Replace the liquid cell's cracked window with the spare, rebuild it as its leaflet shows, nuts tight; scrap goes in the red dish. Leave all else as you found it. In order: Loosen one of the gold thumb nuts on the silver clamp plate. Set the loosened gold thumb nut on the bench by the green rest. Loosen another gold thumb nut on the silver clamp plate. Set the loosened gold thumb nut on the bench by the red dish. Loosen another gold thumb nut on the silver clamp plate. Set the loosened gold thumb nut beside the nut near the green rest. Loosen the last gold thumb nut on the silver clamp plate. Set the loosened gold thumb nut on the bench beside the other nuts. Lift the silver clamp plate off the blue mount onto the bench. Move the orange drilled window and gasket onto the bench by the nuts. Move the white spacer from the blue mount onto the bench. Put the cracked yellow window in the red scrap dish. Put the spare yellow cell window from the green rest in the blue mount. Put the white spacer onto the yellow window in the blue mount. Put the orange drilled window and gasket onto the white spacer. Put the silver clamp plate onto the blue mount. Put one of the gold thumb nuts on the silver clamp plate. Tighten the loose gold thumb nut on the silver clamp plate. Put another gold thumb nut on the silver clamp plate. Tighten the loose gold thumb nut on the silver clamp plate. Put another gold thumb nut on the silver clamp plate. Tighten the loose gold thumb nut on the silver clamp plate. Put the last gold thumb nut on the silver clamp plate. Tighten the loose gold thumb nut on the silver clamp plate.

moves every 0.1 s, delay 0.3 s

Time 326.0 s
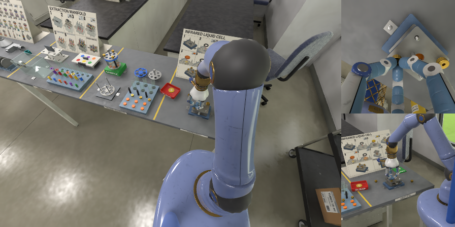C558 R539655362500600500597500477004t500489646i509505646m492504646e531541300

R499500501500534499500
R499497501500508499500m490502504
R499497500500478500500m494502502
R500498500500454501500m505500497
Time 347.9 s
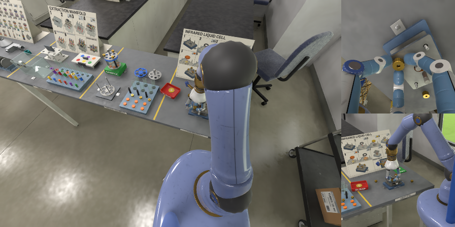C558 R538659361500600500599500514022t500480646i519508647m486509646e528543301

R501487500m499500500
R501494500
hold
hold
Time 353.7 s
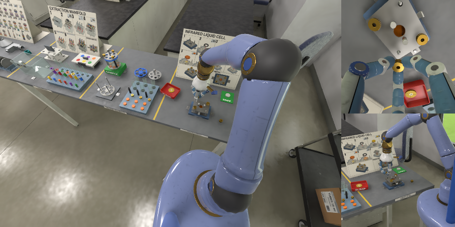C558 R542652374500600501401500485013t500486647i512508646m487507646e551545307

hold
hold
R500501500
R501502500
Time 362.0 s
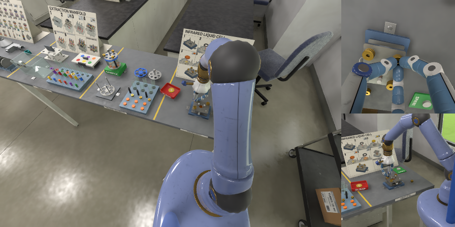C558 R543655374500600500567500574004t500489647i510505647m493504645e533547308

R499505500500558500500
R499506500499559500500
R499506500499559500500m491504505
R500506501500558499500i501500500
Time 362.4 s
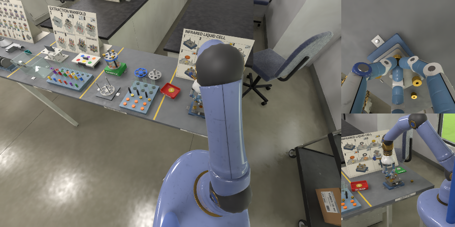C558 R542655374500600500600500495004t500489647i509505646m492504646e526548308

R500505501500554499500m490504505
R500501501500534500500
R499497501500508500500
R499497500500478500500e503497498
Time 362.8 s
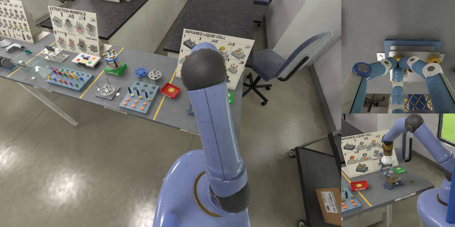C558 R543655374500600500559500420005t500489647i509505646m491505646e519551308

R499499499501454500500m501500499
R500500500501444500500m506498496
R501500500500442500500m507498496
R500499500500442500500
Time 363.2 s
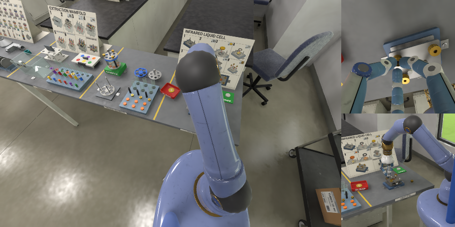C558 R542654373500600500548500412011t500489647i509505646m483508651e517551308

R500499500500443501500
R500500500500443501500m501499500
R500500500500442500500
R500500499500443500500
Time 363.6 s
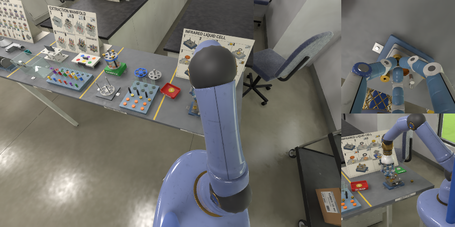C558 R542654373500600500598500480007t500489647i509505646m489506647e524548307

R500500499500443501500
R500500500500442501500
R500500500500442501500
R500500500500442501500
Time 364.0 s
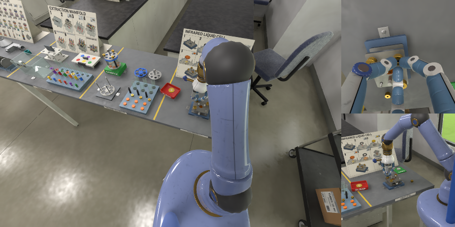C558 R542654373501600500578500563006t500489647i509505646m490505647e532546307

R501500500500443501500e511499500
R500500500501443500500
R499500500501442500500
R500499500500442500500
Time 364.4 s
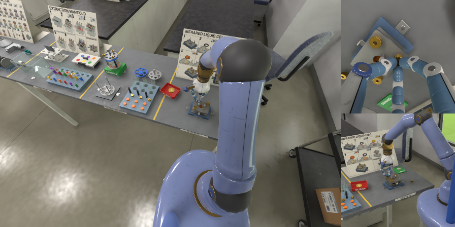C558 R542654373500600500500500600006t500489647i509505646m490505647e539545307

R500499500500443501500
R500500499500443501500
R500500499500443500500
R500500500501442500500
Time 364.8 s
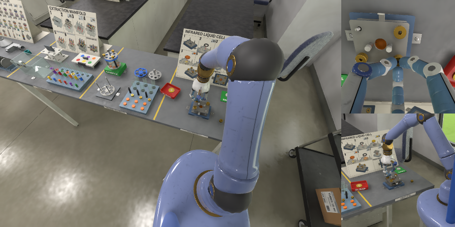C558 R542654373500600500422500563006t500489647i509505646m490505647e544545307

R500500500501442501500
R500500500500443501500
R500500500500443500500
R500500500501443500500
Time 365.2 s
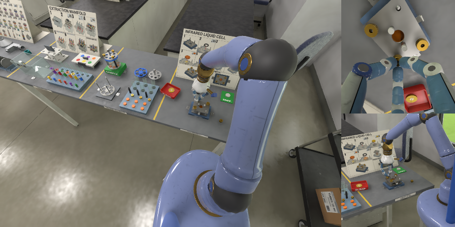C558 R542654373500600500402500480006t500489647i509505646m490505647e551545307

R500500500501447501500e511502501
R500504500500467501500
R500508500500489500500
R500506499
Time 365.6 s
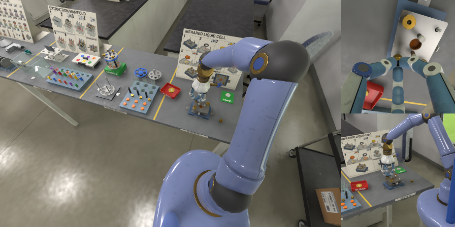C558 R542654373500600500453500412006t500489647i509505646m490505647e557547308

R500504499500500500500
hold
Rm501500500
R500504499500505500500
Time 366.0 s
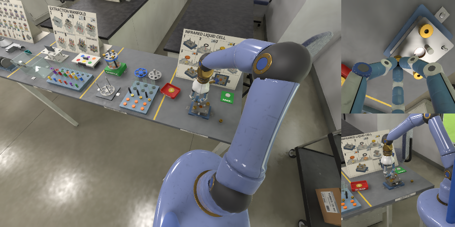C558 R542656374500600500481500402006t500489647i509505646m490505647e559548309

R501504500499525500500i499501501
R501504500499547500500
R501504499499557499500m501500500
R500505499499559499500
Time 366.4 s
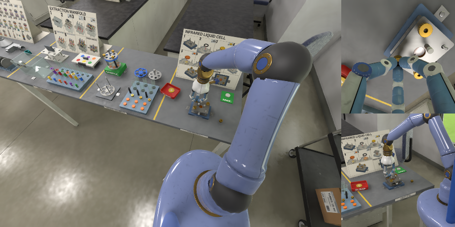C558 R542656374500600501474501403006t500489646i510505646m491505647e559547309

R500505500499559500500
R501505500499559500500
R501505500499560499500
R501505500499559499500
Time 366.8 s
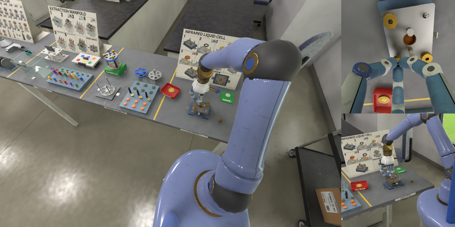C558 R542656374500600501411500455005t500490646i509505647m490505647e553546308

R501505500499559500500t500499501
R501505499499560500500i500502500m502499499
R501505499499559499500
R501505500499559499500t500498501
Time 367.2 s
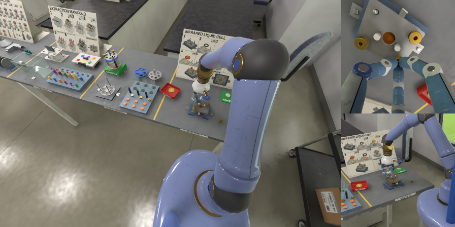C558 R542656374500600501408500540005t500490646i509505647m490506647e547546308

R501505500499559500500i499501500m501498499
R501505500499559500500t500497501
R501505500499559499500m501497499
R501505500499559499500t500497501m501497500e480504501
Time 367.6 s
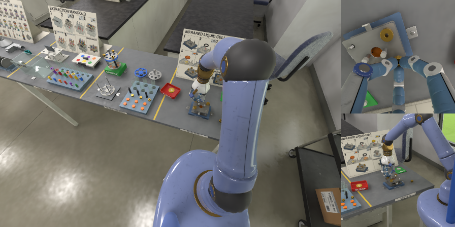C558 R542656374500600500473500596005t500491646i510505647m491507646e540546308

R501505500500560499500i498502500
R501505499500559499500
R501505499500559500500m500498500
R500505500499559500500
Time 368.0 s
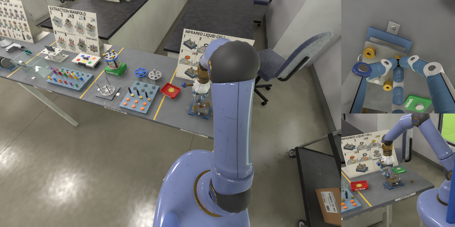C558 R542656374500600500558500582005t500490646i510504646m491506646e534547308

R500505500499559499500i497503500
R500505500499559499500
R501505500500559499500i498503501
R501504500500559499500t500498502i498503501
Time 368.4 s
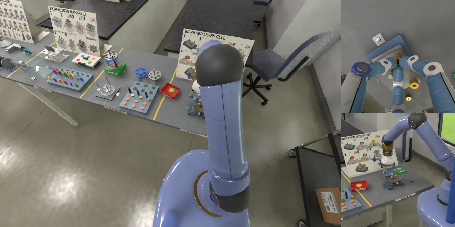C558 R542656374499600500600501507005t500489646i510505646m491505646e527548308

R500505500500559499500
R500504501500555500500m501500500e479512502
R501500501500535500500t500498501e486508501
R501496501499509499500
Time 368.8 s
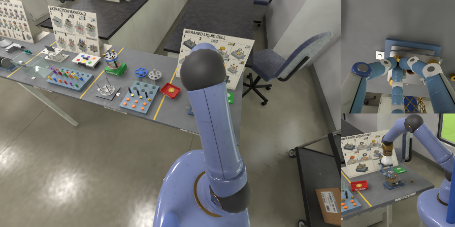C558 R542656373500600500568500427005t500489647i508506647m490504647e519551308

R501496500500478500500i501500500
R500497500500454500500t500501500i502498500
R500499500500445500500t500502499m500501500
R500499500501443500500
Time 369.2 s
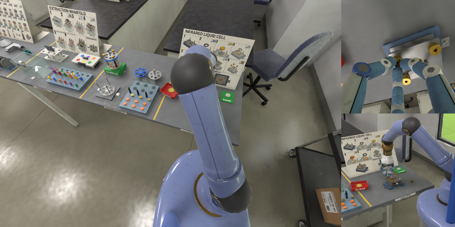C558 R542655373500600500540500408007t500488648i507508647m490505647e514553308

R500500500500442501500
R500500500500442501500
R500500500500442500500
R500499499501443500500
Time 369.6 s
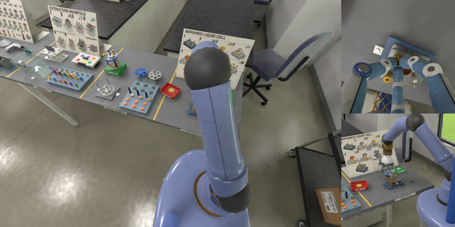C558 R542654373500600500595500469005t500489647i509506647m491505647e521549307

R500499500500443501500
R500500500500442501500
R500500500500443501500
R500500500500443500500e511498500
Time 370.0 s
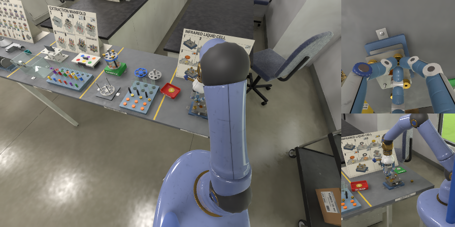C558 R542654373500600500584500554006t500490647i509506647m491505647e529547307

R500500500500443500500
R500500500500443501500
R500500500500442501500
R500500500500442501500
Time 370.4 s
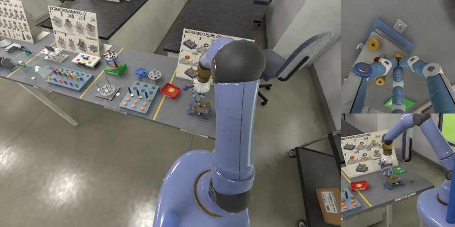C558 R542654373500600500511500599006t500490647i509506647m491505647e535546307

R500500500500443501500
R500500499501443500500
R500500499501442500500
R500499500500442501500
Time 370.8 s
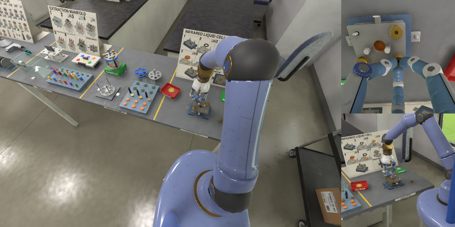C558 R542654373500600500430500572006t500490647i509506647m491505647e542545307

R500500500500442501500e511501501
R500500500501443500500
R499500500501443500500
R500500500500443501500
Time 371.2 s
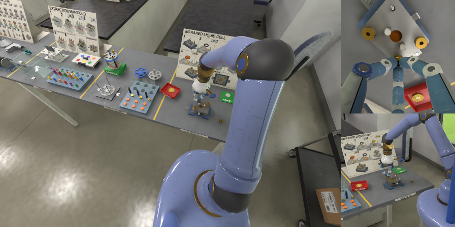C558 R542654373500600500400500491006t500490647i509506647m491505647e548545307

R500500500500443501500
R500500500501446500500
R500504499501467500500
R500508499500489500500
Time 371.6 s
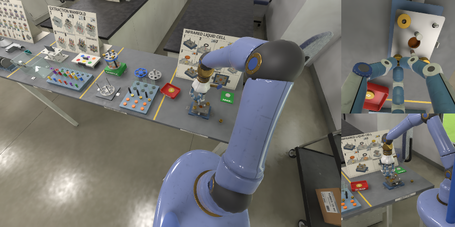C558 R542655373500600500444500417006t500490647i509506647m491505647e554546308

R500506500
Ri500499499
hold
Rt500499500
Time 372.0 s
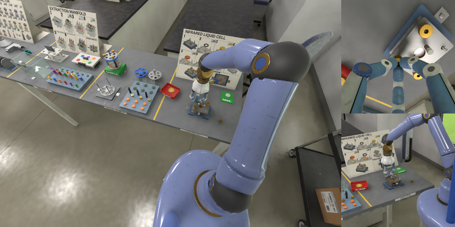C558 R542656374500600500482500402005t500490646i509506647m491506647e558548309

R500504500500505500500m500499500
R500504500500525500500t500499501
R501504500499547500500t500499501
R501504500499557500500
R501504500499559499500t500498501
R501504500499559499500
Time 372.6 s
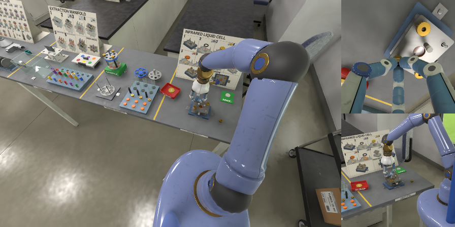C558 R542656374500600501466501406005t500490646i510505646m491506646e557547309

R501504500499559500500m500498500
R501504499499560500500
R501504499499560499500i499500500m499497500
R501504499499559499500t500497502i499500501
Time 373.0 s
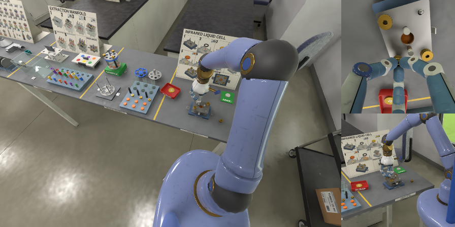C558 R542656374500600501407500464005t500490646i509505646m491506646e551546308

R501504499499559500500e482502502
R502505499499559500500
R501505499499559500500m500497500
R502505499499560500500
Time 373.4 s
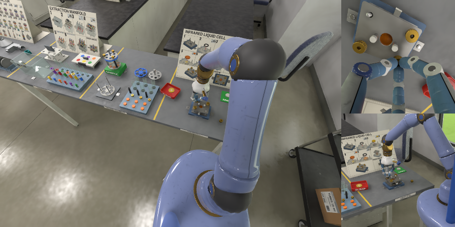C558 R542656374500600501413500550005t500490646i509505646m491506646e544546308

R502505499499559499500m500496500
R501505499499559499500t500496502
R501505499499559500500
R501505499499559500500
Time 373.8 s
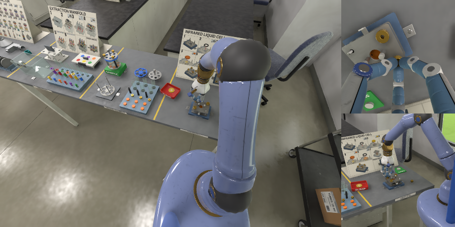C558 R542656374499600501485499599005t500490646i509505647m491506647e537546308

R501505499499559499500i500501500
R500505499499559499500
R500505499499559500500m499497500e479507502
R500505499500559500500i500502500
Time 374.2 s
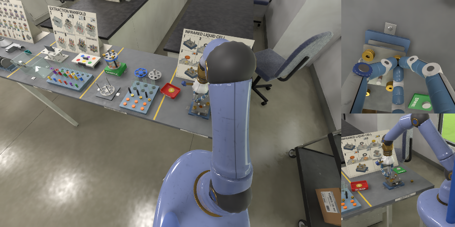C558 R542656374499600500566500575005t500490647i509504647m491505647e531547308

R500505500500559499500
R500505500499560499500t500497501
R500505500499559499500
R500505501500559499500i500499500m499498500
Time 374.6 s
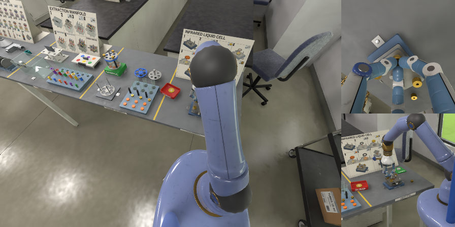C558 R542656374499600500600501496005t500489647i509505647m491505647e523549308

R500504501500555499500
R500500502500535499500
R500495502500509500500
R500495501500478500500m500498499
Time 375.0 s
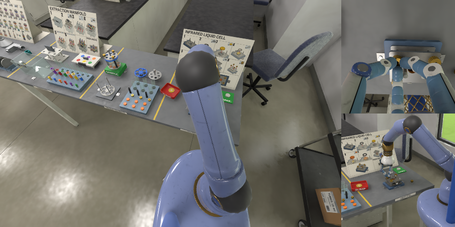C558 R542656373499600500560501420006t500489647i509506647m491504647e516553309

R500497500500454500500t500502499m501500499
R500499500500444500500m501502500
R500499500501442500500
R500499500501442500500e515494498
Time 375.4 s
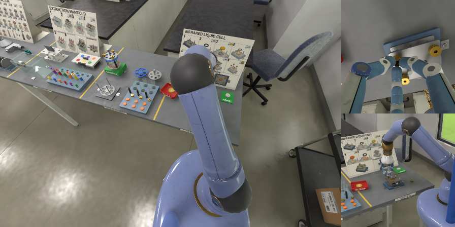C558 R542655373500600500548500412007t500487648i509505647m490503647e515553308

R500499500500442500500t500501500
R500500500500442501500
R501500500500442501500
R501500500500441500500
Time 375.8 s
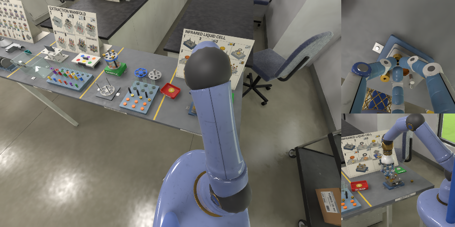C558 R542654373500600500598500481006t500489647i509505647m491505647e522549307

R499500500500441500500
R499500499500442501500
R500501500500446501500
R501505500500467500500
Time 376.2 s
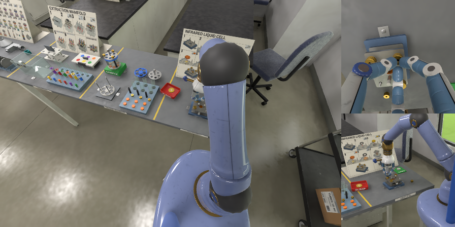C558 R542654373500600500576500565005t500489647i509505647m491505647e529547307

R500510500500493500500
R500508500500523500500
R501507499499547500500e484505503
R501507499499558500500i502502502e480506503
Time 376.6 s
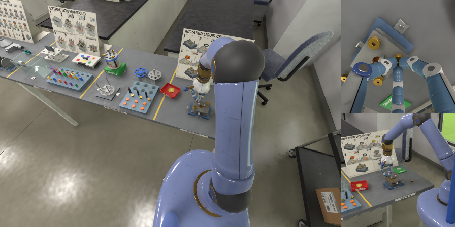C558 R542655373500600500513500599005t500489647i509505647m491505647e535546307

R501506499499560500500
R501506499499560500500m500501500
R501506499499560499500
R500506499499560499500i503503503
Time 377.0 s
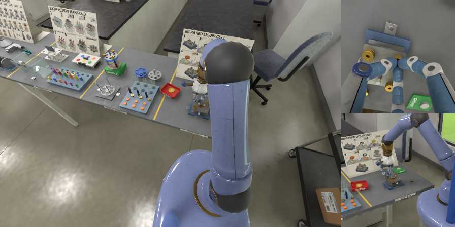C558 R542656374500600501565500576004t500489647i508504645m491505647e530547308

R500506500499560500500
R501506500499560500500
R500506500499560499500i504504504
R500506500499560499500i505504504m501501500e477513503
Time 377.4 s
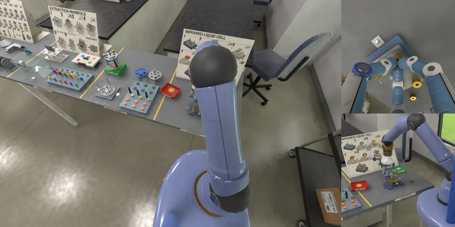C558 R542656374500600501600500497004t500489647i508504645m491505647e523549308

R500506500499555500500i505505504e479514503
R500506500500535500500t500499500i506506505
Ri507506505
Rm502499500
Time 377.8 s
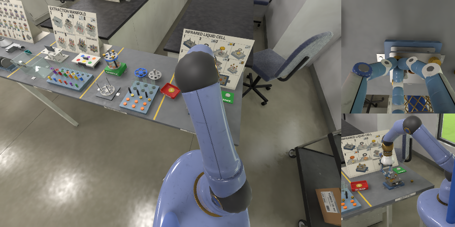C558 R542656374500600500560500420004t500490646i507503645m490506647e515553309

Ri508507505m502499499
R500505501499500500500t500497500i511509505m500500499
R500498501500490500500t500492500i518512505m494504499
R500492500500478500500t500491500i521514504m491505499
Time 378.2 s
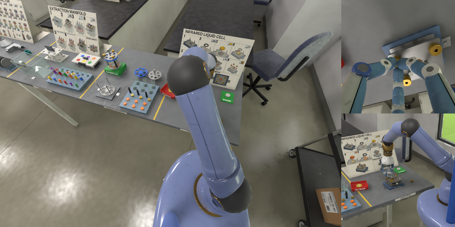C558 R542656374500600501534501406004t500489646i507503645m490506647e512555309

R501492499500465500500i515509501m492504500
R500496500500454500500i500499498m496502501
R500499500500449500500i494495498m499500501
R500499500500448501500
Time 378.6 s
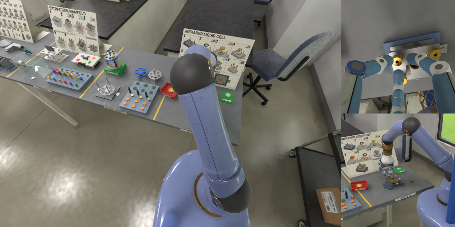C558 R542654373500600500555500417027t500481646i523514649m484510646e514553308

R500499500500449501500i496497499
R500500500500449500500
R500500500501449500500
R500500500500448501500
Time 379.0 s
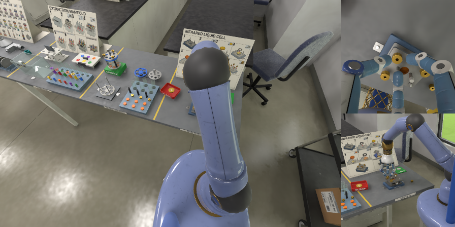C558 R542653373500600500598500479027t500480646i519511647m482511647e521549307

R500500500500448501500
R500501500500449501500e511497500
R500503499500451500500
R500506500500457500500
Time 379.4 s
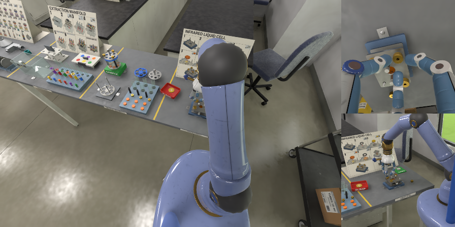C558 R542653373500600500583500555026t500480646i518510647m482510647e528547307

R500510500500474500500
R500513500500491500500
R499510500
R500503500
